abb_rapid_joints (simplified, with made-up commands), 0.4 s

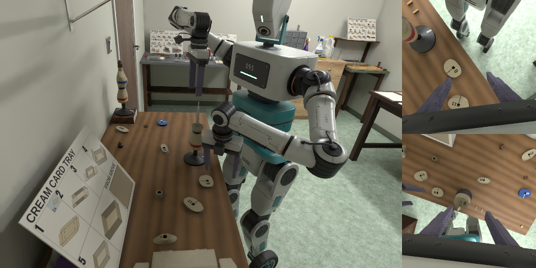R joints 126 36 -95 119 -58 91 94, 328 -111 333, 2 0 -100, -21 -98 0, 86. L joints 60 47 -65 115 -94 97 -78, 357 165 115, -18 -15 -97, -62 79 0, 93. Torso joints 401. Base. Camera 821 744 667, -47 -74 -48, -86 50 7
T_ROB_R: MoveAbsJ [125.6,35.6,-94.5,119.0,-58.3,90.6,94.2], v10, fine, tool0;
T_ROB_R: g_MoveTo 86.2;
T_ROB_L: MoveAbsJ [60.0,47.0,-65.1,115.2,-94.1,97.2,-77.7], v10, fine, tool0;
T_ROB_L: g_MoveTo 93.4;
Set_torso [401.1];
Set_base [0.0,0.0,0.0];

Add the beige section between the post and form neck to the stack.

T_ROB_R: MoveAbsJ [121.1,52.5,-94.4,123.3,-66.4,95.1,65.6], v300, fine, tool0;
T_ROB_R: g_MoveTo 76.2;
T_ROB_L: MoveAbsJ [62.4,37.0,-71.9,113.9,-102.0,99.6,-93.5], v150, fine, tool0;
Set_base [-0.1,-0.1,0.0];
